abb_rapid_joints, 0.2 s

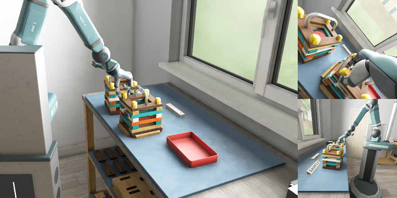R joints 61 13 137 -8 -5, 279 -379 174, -3 -4 -100, 53 -84 2, 17, tips 15 24 124, 16 68 125, 7 44 74. Torso joints 663. Base. Camera -1079 -396 714, 92 -7 -38, -6 -100 3
MoveAbsJ [61.5,12.7,137.2,-8.0,-4.8], vmax, fine, tool0;
g_MoveTo 17.2;
Set_thumb [15.4,23.8,124.1];
Set_index [15.5,68.2,125.2];
Set_middle [6.7,43.6,73.5];
Set_torso [662.8];
Set_base [0.0,0.0,0.0];

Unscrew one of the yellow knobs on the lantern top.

MoveAbsJ [63.6,12.5,140.4,-13.0,22.7], vmax, fine, tool0;
g_MoveTo 0.0;
Set_thumb [15.4,32.7,124.0];
Set_index [15.5,63.6,125.2];
Set_middle [6.7,43.6,74.1];
Set_base [-0.2,0.0,0.0];
